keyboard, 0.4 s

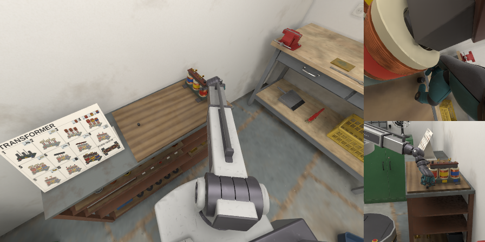R 259 810 786, 29 96 -7, 27 -1 96, 11, tips 17 27 104, 17 69 105, 6 36 86, -9 31 78, -18 32 70. Base. Camera 837, 0 82 57, 100 0 0

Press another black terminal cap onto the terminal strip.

> f8 thumb 0 2 0 index -1 -1 0
